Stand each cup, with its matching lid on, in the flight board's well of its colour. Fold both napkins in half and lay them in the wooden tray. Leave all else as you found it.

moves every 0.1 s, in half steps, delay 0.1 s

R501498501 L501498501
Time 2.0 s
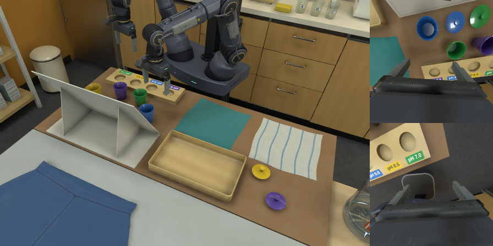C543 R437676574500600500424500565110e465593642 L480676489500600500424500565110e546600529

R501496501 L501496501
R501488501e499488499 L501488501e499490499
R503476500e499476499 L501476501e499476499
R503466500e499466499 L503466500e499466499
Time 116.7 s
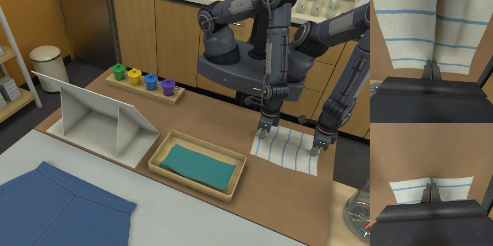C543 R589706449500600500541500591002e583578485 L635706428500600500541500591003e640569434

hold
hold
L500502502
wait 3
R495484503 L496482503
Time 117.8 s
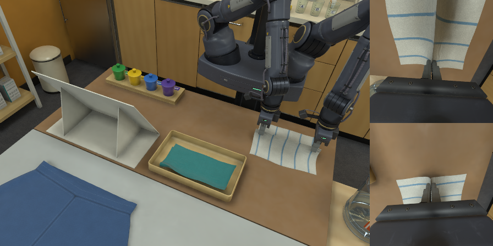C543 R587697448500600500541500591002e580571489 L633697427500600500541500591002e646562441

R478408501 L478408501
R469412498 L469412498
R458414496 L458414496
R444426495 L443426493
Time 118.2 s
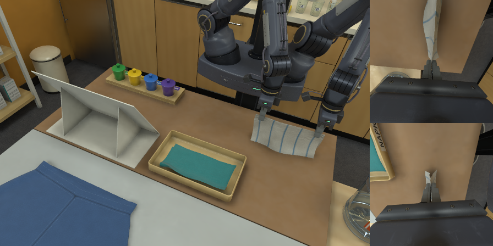C543 R582677448500600500541500591002e574559498 L628677427500600500541500591002e652551459

R429442494 L429442492
R418460490500502500500 L418462490
R412474490 L410476490
R406488491 L406488489
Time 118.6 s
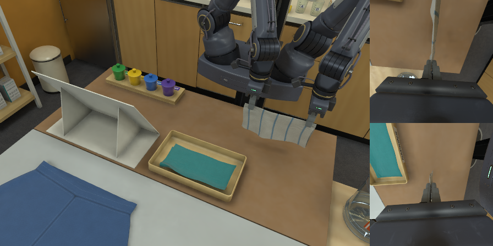C543 R568664446500600500542500591002e563551503 L614664425501600500541500591002e650548464

R406498491 L406496489
R406500491 L406500491500502502500
R406500489 L406500491
R408500490 L408498490
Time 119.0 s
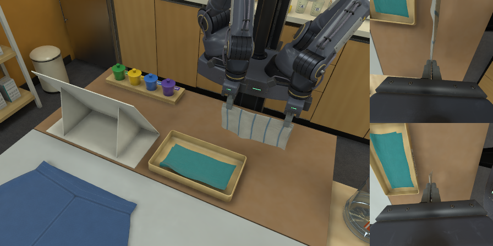C543 R544663443500600500542500591002e549550499 L591663422500600500542500591002e638552452

R406498491 L406500489
R406498491 L406500489
R408500488 L408500490
R416500491 L414498491
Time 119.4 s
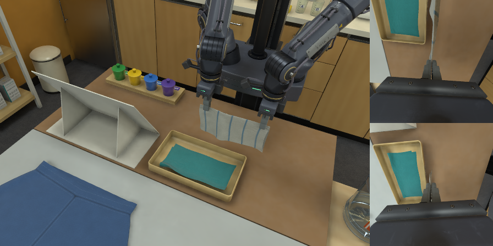C543 R524663440500600500542500591002e538551496 L570663419500600500542500591002e624557445

R425500493500502502500 L423498492
R444498495 L446500495
R463498498 L465500497
R484498499 L484498499
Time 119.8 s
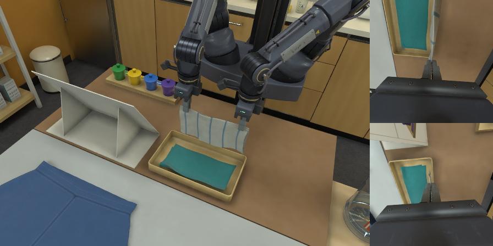C543 R510663439500600500542500591002e533553494 L556663417500600500542500591002e616560443

hold
hold
hold
hold
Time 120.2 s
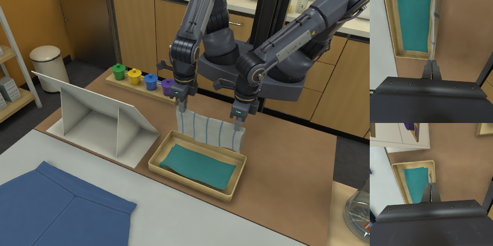C543 R507663438500600500542500591002e532553493 L553663417500600500542500591002e614561442

R500500502
R502500502 L502500502
R502500502
hold
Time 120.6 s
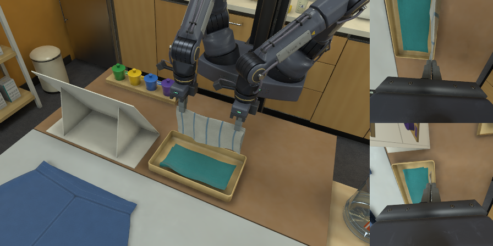C543 R507663438500600500543500591002e532553493 L553663417500600500542500591002e614561442

R500500502
hold
hold
hold
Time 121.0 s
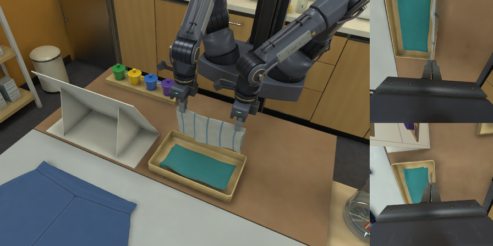C543 R507663438500600500542500591002e532553493 L554663417500600500542500591002e614561442

hold
hold
hold
hold
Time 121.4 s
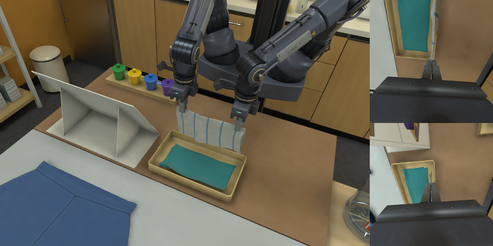C543 R508663438500600500542500591002e532553493 L554663417500600500542500591002e614561442

hold
hold
hold
hold
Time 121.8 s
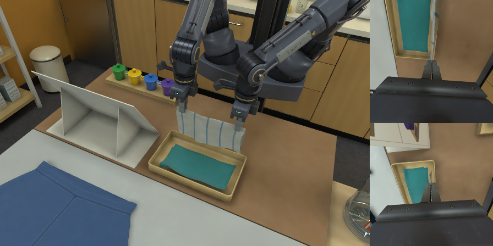C543 R507663438500600500542500591002e532553493 L554663417500600500542500591002e614561442

R499520496 L499520496
R496542491 L496542491
R490558484500500498500 L492560483
R489566478 L489566478
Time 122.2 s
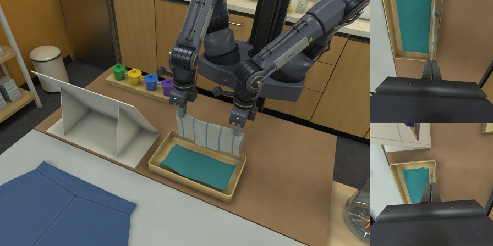C543 R507669437500600500542500591002e531556490 L553669415500600500542500591002e612563440

R486560472 L486560472
R484552464 L484552464
R482546461 L482546461
R481544459 L481544457
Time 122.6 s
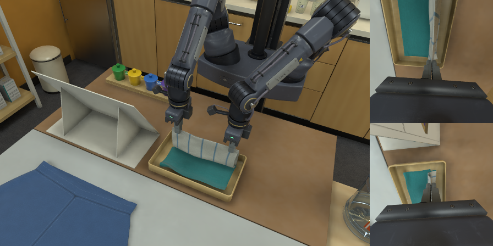C543 R503683429500600500542499591002e528566480 L550682408500600500542500591002e606573434

R481542459 L481542457
R479542457 L481542457
R479542457 L479542459
R481542459 L479542459
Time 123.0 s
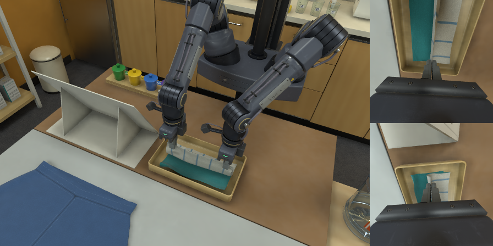C543 R499692419501600500543499591002e525578472 L545692398500600500542500591002e601585429

R482540461 L482540461
R482538463 L484536464
R488528472 L486528474
R493518485 L491520486
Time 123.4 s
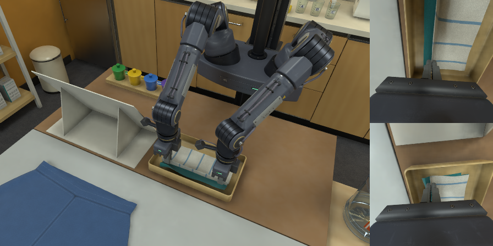C543 R494702410501600501543499591002e521593465 L541702389500600500542500591002e595599425

R497508495 L497508495
hold
hold
L500500502
hold
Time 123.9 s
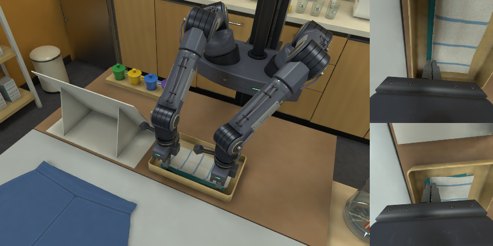C543 R494703409500600500543500590002e521595464 L540703388500600500542500591002e594601425

hold
R500496502
hold
hold
hold
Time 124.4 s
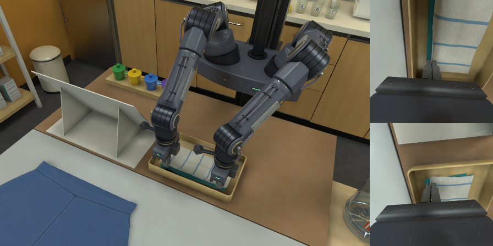C543 R494703409500600500543500590002e521595465 L540703388500600500542500591002e594601425

hold
R500500502500500500518 L500498502500500500518
hold
hold
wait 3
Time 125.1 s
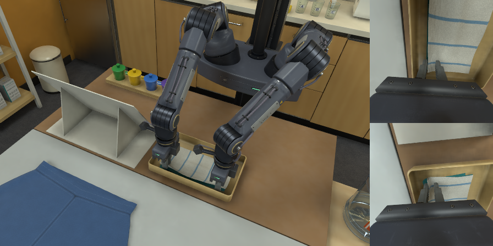C543 R494703409500600500543500590020e520595465 L540703388500600500542500591020e594601425

hold
hold
R500478502 L502478502
R503456504498500500509 L503456504500500500509
R507434513 L505434515
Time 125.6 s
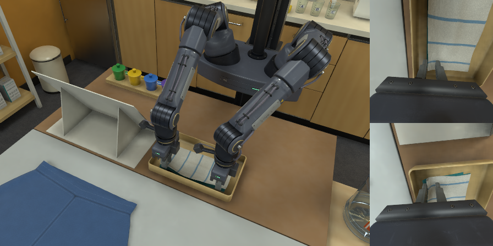C543 R494699409500600500543500591020e521591466 L540699388500600500542500591020e595598425

R512422526500500502525 L512422528500500498525
R521422545 L521422545
R528430557500500500507 L528430556500500500530
R523440552 L527440552
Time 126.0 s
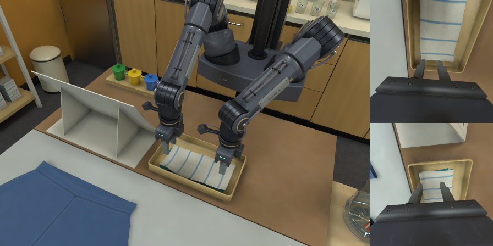C543 R497684416500600499542501591050e524579471 L543684395500600500542500591039e599586429

R519448541 L521448541
R514460530 L514460528
R508474521 L510472520
R504488511
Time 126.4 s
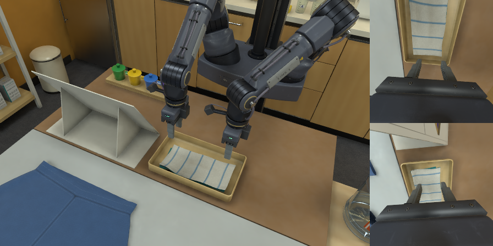C543 R501674424500600499542501591050e527567480 L547674403500600500542500591050e606574434

L501496506
R500498500
hold
hold
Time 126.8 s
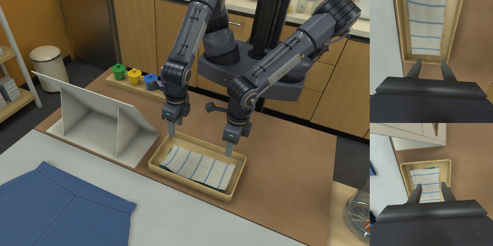C543 R501674425500600500542500591050e528565481 L548673404500600500542500591050e606572434

hold
hold
hold
hold
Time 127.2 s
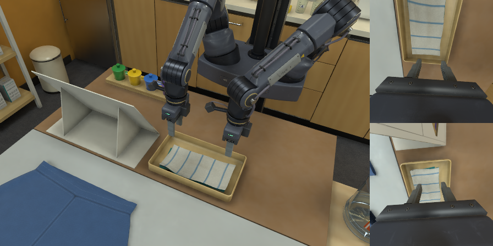C543 R501674425500600500542500591050e528565481 L548673404500600500542500591050e606572434

hold
hold
hold
hold
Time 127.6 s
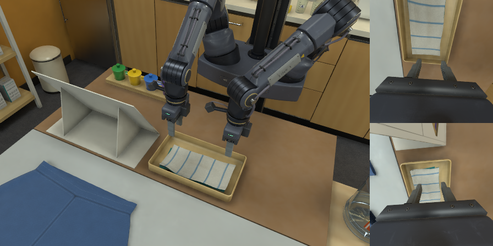C543 R501674425500600500542500591050e528565481 L548673404500600500542500591050e606572434

done
